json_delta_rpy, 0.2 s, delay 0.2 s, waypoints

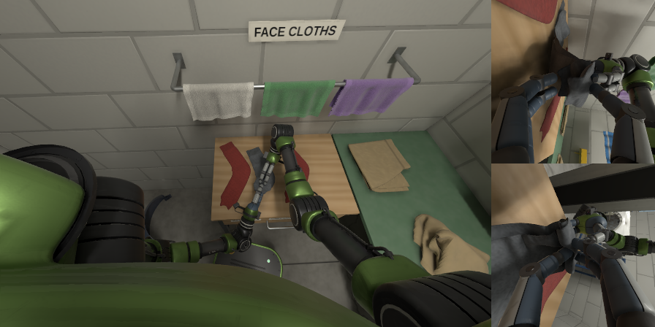R 439 16 899, -87 18 -45, -45 9 89, 0, tips 0 -8 144, 12 5 147, -12 7 147. L 405 22 869, 98 -16 -9, 9 -1 100, 48, tips 0 34 146, 12 -32 147, -12 -32 147. Base. Head 14 60. Camera 98 17 1637, 48 12 -87, 24 -97 0

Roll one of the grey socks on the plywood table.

{"right": {"position": {"x": 0.1, "y": 0.7, "z": -0.3}, "rotation": {"roll": -0.3, "pitch": -0.5, "yaw": -0.1}, "thumb": {"thumb_x": 0.0, "thumb_y": 25.2, "thumb_z": -14.8}, "index": {"index_x": 0.0, "index_y": -22.3, "index_z": -12.5}, "middle": {"middle_x": 0.0, "middle_y": -22.0, "middle_z": -12.3}}, "left": {"position": {"x": 1.4, "y": -1.5, "z": -6.5}, "rotation": {"roll": 0.1, "pitch": 0.1, "yaw": 0.0}, "thumb": {"thumb_x": 0.0, "thumb_y": -0.2, "thumb_z": 0.0}, "index": {"index_x": 0.0, "index_y": -0.2, "index_z": 0.0}, "middle": {"middle_x": 0.0, "middle_y": -0.2, "middle_z": 0.0}}, "base": {"forward": 0.2, "left": -0.6, "turn_left": 0.0}}
